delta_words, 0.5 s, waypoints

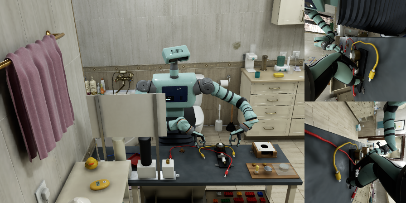R 275 1021 1510, 20 80 -56, 94 0 34, 14, tips 13 21 105, 13 58 105, 5 37 62. L 494 1020 1512, -15 84 -52, 96 0 -29, 14, tips 13 -20 105, 13 -58 106, 6 -36 62. Base. Camera 1089, -2 41 91, 100 5 0

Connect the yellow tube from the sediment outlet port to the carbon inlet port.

R left 2 down 55 away 1 ccw 1 open 1t500501500i499500500m500500500 L left 2 down 55 away 2 ccw 1 open 1t500500500i500500500m500500500 B500500500
